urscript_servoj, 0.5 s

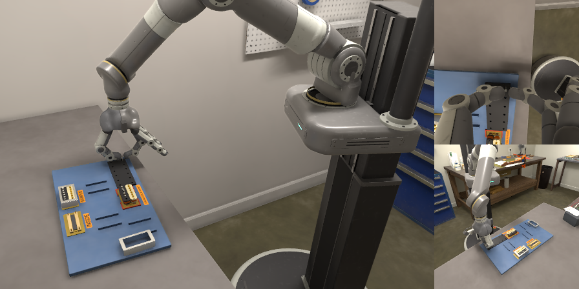R joints -14 54 -32 93 25 51 114, 650 -85 907, 2 0 -100, -95 -30 -2, 6, tips 0 -16 158, 30 123 158, 0 14 160, -30 125 157. Torso joints 855. Base. Camera 514 966 1566, -13 -85 -51, -99 12 4
servoj([-0.2526, 0.9376, -0.5571, 1.6255, 0.4435, 0.8849, 1.9864])
rq_move(245)
set_thumb([0.000, -0.016, 0.158])
set_index([0.030, 0.123, 0.158])
set_middle([0.000, 0.014, 0.160])
set_ring([-0.030, 0.125, 0.157])
set_torso([0.855])
set_base([0.000, 0.000, 0.0000])

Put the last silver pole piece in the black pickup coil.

servoj([-0.2537, 0.9366, -0.5573, 1.6263, 0.4438, 0.8840, 1.9872])
rq_move(255)
set_thumb([0.000, -0.013, 0.157])
set_index([0.030, 0.125, 0.157])
set_middle([0.000, 0.009, 0.160])
set_base([0.000, 0.000, -0.0001])
